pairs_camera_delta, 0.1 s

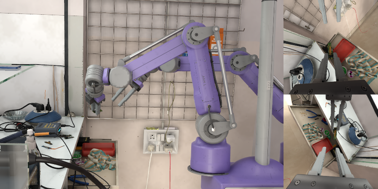R -113 32 1616, -66 74 -14, -73 -57 38, 32. L -202 68 1538, -10 58 81, 71 61 -35, 17. Camera 585, 4 -98 -19

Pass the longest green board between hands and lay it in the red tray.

R: position x=-21 y=+14 z=-6 rotation rx=+0.2 ry=-1.1 rz=+0.2 | L: position x=+17 y=+9 z=+19 rotation rx=+2.1 ry=+0.7 rz=-4.6 grip=-7
